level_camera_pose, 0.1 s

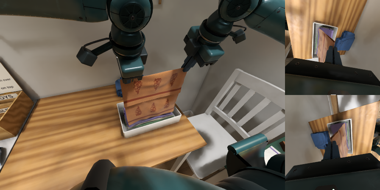R 159 193 365, -13 91 39, 30 41 -86, 2. L -50 194 292, -14 90 41, -29 -43 86, 2. Base. Head -18 42. Camera 1297, 0 67 74, 100 0 0
R540548341487591539530541414002 L488548323486590541471457586002 B500500500 E500500

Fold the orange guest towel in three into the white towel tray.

R540549341487591539530541414000 L488549323487591540471458586000
